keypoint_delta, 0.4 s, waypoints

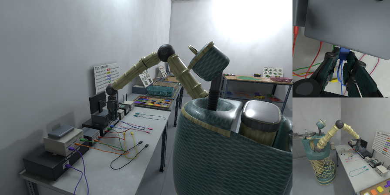R -255 544 1119, 0 100 1, 31 -1 95, 20. Base. Camera 1474, 1 31 95, 100 -2 0

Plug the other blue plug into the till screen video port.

R487501503506500518494500481
